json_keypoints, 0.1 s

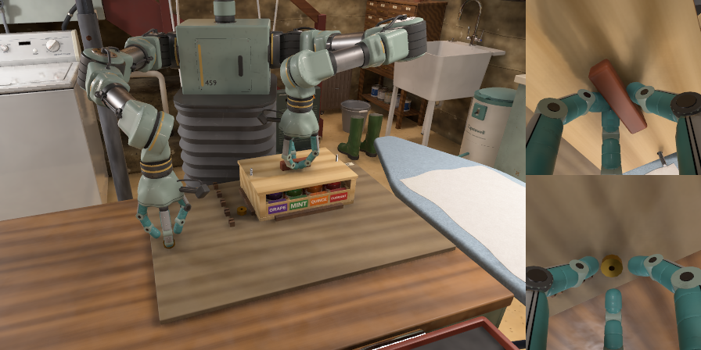R 625 -67 52, 0 0 -100, 77 -64 0, 34, tips 0 -25 147, 22 12 147, -22 13 146. L 403 215 111, -6 -1 -100, -94 -34 6, 13, tips 0 23 147, 6 -8 143, -7 -8 142. Base. Camera 1283 168 549, -88 -4 -47, -4 100 -1
{"right": {"points": [625.6, -67.0, 171.8, 604.5, -50.0, 51.8, 645.8, -84.3, 51.7], "thumb": [0.0, -24.8, 146.8], "index": [21.6, 12.4, 146.7], "middle": [-21.5, 12.5, 146.5]}, "left": {"points": [411.0, 216.3, 230.5, 387.9, 209.0, 111.8, 418.8, 220.1, 109.7], "thumb": [0.0, 22.6, 147.0], "index": [6.4, -7.8, 142.6], "middle": [-7.4, -7.7, 142.5]}, "base": [0.0, 0.0, 0.000]}

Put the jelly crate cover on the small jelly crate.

{"right": {"points": [625.6, -67.3, 171.8, 604.4, -50.1, 51.9, 646.0, -84.7, 51.8], "thumb": [0.0, -24.9, 146.8], "index": [21.9, 12.7, 146.8], "middle": [-21.8, 12.8, 146.6]}, "left": {"points": [411.2, 216.0, 230.3, 388.9, 209.4, 111.6, 418.1, 219.8, 109.6], "thumb": [0.0, 23.6, 147.0], "index": [7.4, -7.9, 142.6], "middle": [-8.5, -7.8, 142.5]}}
